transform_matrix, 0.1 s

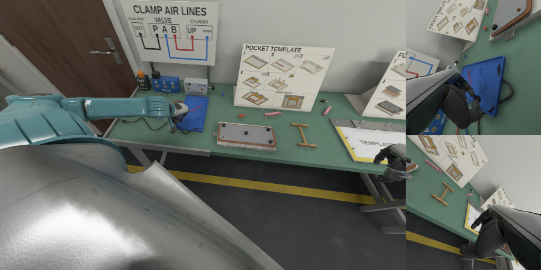R 556 -269 154, 12 -19 -97, 98 18 9, 29, tips 15 16 125, 16 77 126, 6 44 74. L 404 420 34, 7 30 -95, -100 6 -5, 3, tips 18 -33 107, 18 -58 109, 6 -43 65. Base. Head 38 54. Camera 115 45 535, 46 36 -81, 62 -78 0
right matrix: -0.155 0.980 0.123 0.556 0.965 0.177 -0.192 -0.269 -0.210 0.089 -0.974 0.154; gripper: 0.029; thumb: 0.015 0.016 0.125; index: 0.016 0.077 0.126; middle: 0.006 0.044 0.074
left matrix: -0.041 -0.997 0.071 0.404 -0.953 0.061 0.296 0.420 -0.300 -0.055 -0.952 0.034; gripper: 0.003; thumb: 0.018 -0.033 0.107; index: 0.018 -0.058 0.109; middle: 0.006 -0.043 0.065
base: 0.000 0.000 0.000
head: 0.669 0.943

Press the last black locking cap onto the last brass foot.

right matrix: -0.156 0.980 0.124 0.556 0.965 0.178 -0.192 -0.269 -0.210 0.090 -0.974 0.154
left matrix: -0.135 -0.987 0.092 0.410 -0.946 0.156 0.284 0.394 -0.294 -0.049 -0.955 0.068; gripper: 0.001; thumb: 0.018 -0.038 0.104; index: 0.019 -0.052 0.105; middle: 0.006 -0.044 0.064
head: 0.668 0.942
